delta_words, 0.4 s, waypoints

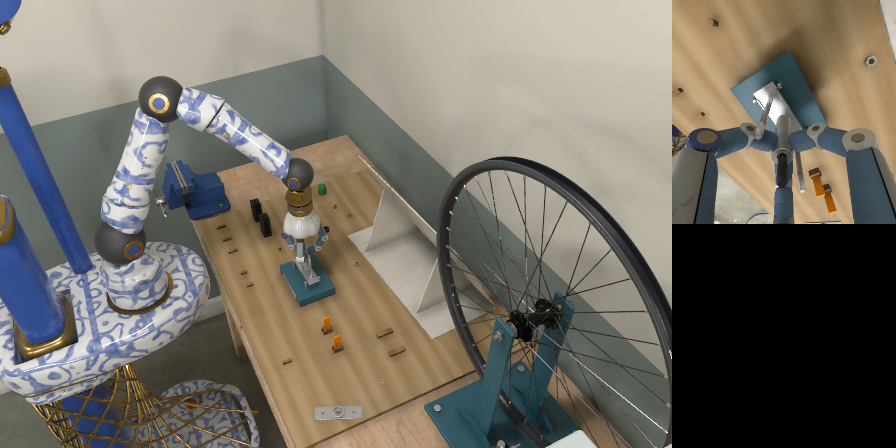R -122 1026 1051, -1 100 -1, 82 0 -58, 13, tips 0 -15 132, 12 6 132, -13 7 132. Base. Camera 1140, -3 66 75, 100 4 0

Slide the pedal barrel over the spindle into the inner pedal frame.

R left 1 down 9 close 13t500507495i490495494m510494493 B500500500
